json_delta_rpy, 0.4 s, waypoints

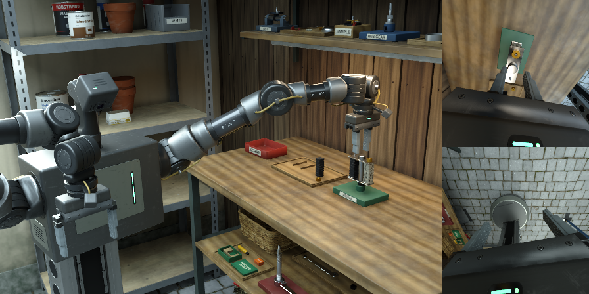R 351 -164 155, 0 0 -100, 0 -100 0, 110. L 434 765 175, -1 0 -100, -20 -98 0, 34. Base. Camera 1298 -552 679, -73 61 -30, 65 76 -4

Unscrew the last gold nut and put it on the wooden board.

{"right": {"position": {"x": -0.9, "y": -0.1, "z": 0.7}}, "left": {"position": {"x": 33.6, "y": 0.1, "z": 0.3}, "rotation": {"roll": 0.1, "pitch": -0.3, "yaw": 0.3}}}
